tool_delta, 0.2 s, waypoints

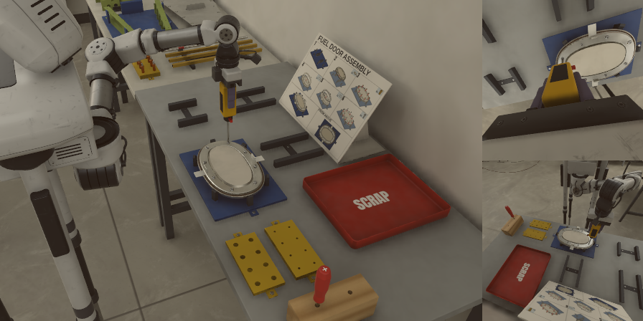R -34 727 1221, 0 100 0, 37 0 -93, 42. Base. Camera 1788, 1 62 79, 100 -1 0

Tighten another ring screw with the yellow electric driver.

R500500504500499501490 B500500500
